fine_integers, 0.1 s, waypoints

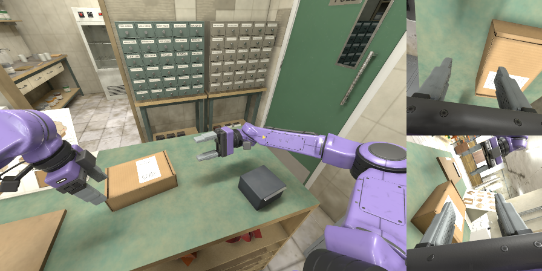R 488 -191 187, 3 100 0, 21 0 98, 60. L 473 111 175, 0 -26 -97, 100 0 0, 66. Base. Head -25 37. Camera 129 -37 537, 72 -34 -60, -43 -91 0
48769,-19133,18748,-2550,-21272,-21240,6026,47309,11106,17507,20812,20832,-2660,6566,0,0,0,-4392,6431

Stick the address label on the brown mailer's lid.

48770,-19189,18757,-2488,-21316,-21299,6026,47240,11285,17606,20741,20792,-2465,6566,-2,1,2,-4378,6431
